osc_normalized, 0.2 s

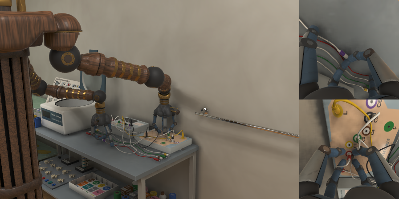R 831 -146 65, -1 0 -100, -70 71 0, 36, tips 0 -29 178, 26 0 178, 1 27 177, -27 0 177. L 552 138 16, 0 -1 -100, -99 15 0, 0, tips 0 7 164, 120 0 175, 0 -8 164, -126 0 172. Base. Camera -651 -1413 755, 71 66 -24, 68 -73 -1

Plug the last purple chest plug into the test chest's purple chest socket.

[-0.004, -0.001, 0.013, 0.000, 0.000, 0.000, 0.52, 0.000, 0.010, 0.005, 0.024, 0.001, 0.002, 0.001, -0.009, -0.001, -0.033, 0.001, 0.007, -0.008, -0.031, 0.174, -0.054, 0.007, 0.015, 1.00, 0.000, 0.000, 0.000, 0.000, 0.000, 0.000, 0.000, 0.000, 0.000, 0.018, 0.001, 0.010, 0.002, 0.001, 0.001]
